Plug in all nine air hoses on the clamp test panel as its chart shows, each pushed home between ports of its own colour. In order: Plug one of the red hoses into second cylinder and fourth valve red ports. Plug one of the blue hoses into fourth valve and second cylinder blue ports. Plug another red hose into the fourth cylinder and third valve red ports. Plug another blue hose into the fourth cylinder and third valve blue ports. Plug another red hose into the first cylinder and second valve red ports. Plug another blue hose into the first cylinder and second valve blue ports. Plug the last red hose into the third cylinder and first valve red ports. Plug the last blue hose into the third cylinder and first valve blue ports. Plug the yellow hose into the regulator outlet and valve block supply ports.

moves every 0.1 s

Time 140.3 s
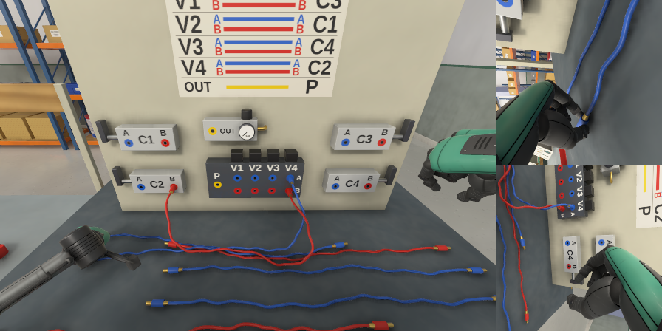C527 R583551322548579537440500580011t515529625i516565625m506544574r490540566l479539559e628536226 L391623344439579496510503401001t514463624i515439626m506456573r490460565l479461558e385580246 E500522

Lt503474489m500500497r500500497
Lm500500497r500500497l501500498
Lm500500497l501499498
Li505527488m500500497r500500497l500499498
Lm500500497r500500497l500500498
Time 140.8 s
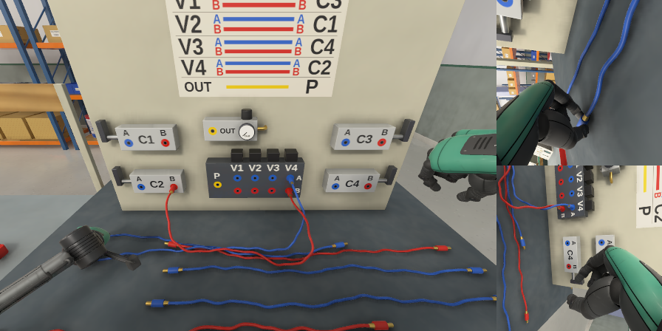C527 R583551322548579537440500580011t515529625i516565625m506544574r490540566l479539559e628536226 L391623344439579496510503401000t514463624i515440626m506456569r490460561l479460555e385580246 E500522

hold
Lm500500497r500499497l500499498
hold
Lm500500497
Lt505470486i506531485r499499499l500499499
L500502499t505466483i507535481m500499498
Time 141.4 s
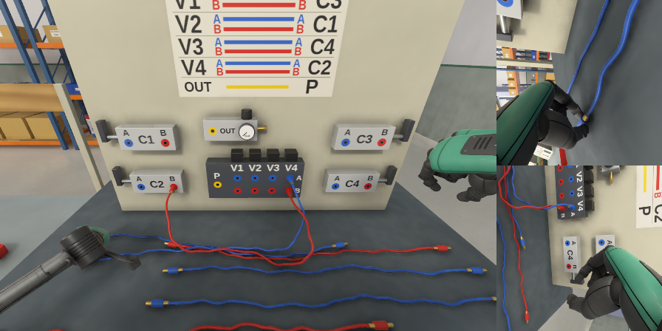C527 R583551322548579537440500580011t515529625i516565625m506544574r490540566l479539559e628536226 L391623344439579496511503401000t514463624i515440626m507456564r490459557l478458552e385580246 E500522

L500501499t505465482i507536480r499498499
L500499499
L500497500
L500493500
L500488501500502500500t505471486i505530485m500500499r500499499l500500499
